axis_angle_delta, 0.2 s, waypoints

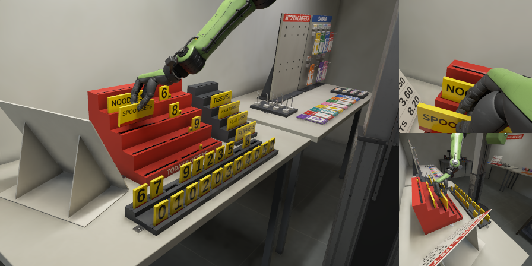R 171 -786 218, 39 -23 -89, -26 -96 14, 3, tips 15 37 124, 24 54 126, 6 55 125, -10 44 55. Base. Camera 1010 -225 526, -86 -35 -36, -40 91 7

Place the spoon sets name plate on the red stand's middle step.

position: -0.8 -0.2 -0.2; rotation: -0.26 -0.06 -0.96 2.6; gripper: 0.0; thumb: 0.2 1.4 -0.5; index: -0.2 -0.7 -0.3; middle: 0.0 -0.6 -0.2; ring: 0.0 0.0 0.0
base: 0.0 0.0 0.0
